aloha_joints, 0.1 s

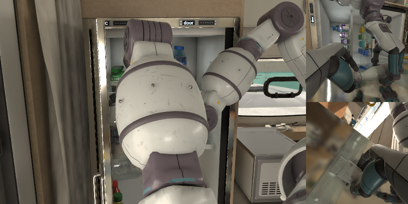R joints 162 -11 -123 112 -17 -45 82, 503 446 251, 86 52 2, -52 86 -1, 48, tips 21 24 153, 30 92 155, 6 92 155. L joints 35 90 27 117 110 -72 -56, 498 448 344, 75 19 -63, -26 96 -3, 11, tips 22 -36 152, 24 -80 154, 9 -55 84. Torso joints 547. Camera -65 923 498, 66 -72 -22, -74 -67 -1
[0.603, 1.571, 0.463, 2.038, 1.925, -1.259, -0.981, 0.09, 0.022, -0.036, 0.152, 0.024, -0.080, 0.154, 0.009, -0.055, 0.084, 2.828, -0.190, -2.146, 1.950, -0.302, -0.788, 1.427, 0.40, 0.021, 0.024, 0.153, 0.030, 0.092, 0.155, 0.006, 0.092, 0.155, 0.547]

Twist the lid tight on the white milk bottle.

[0.602, 1.571, 0.461, 2.036, 1.925, -1.260, -0.979, 0.11, 0.022, -0.034, 0.152, 0.024, -0.081, 0.153, 0.009, -0.055, 0.084, 2.828, -0.191, -2.145, 1.952, -0.303, -0.791, 1.426, 0.28, 0.024, 0.056, 0.145, 0.029, 0.069, 0.150, 0.007, 0.081, 0.151, 0.547]
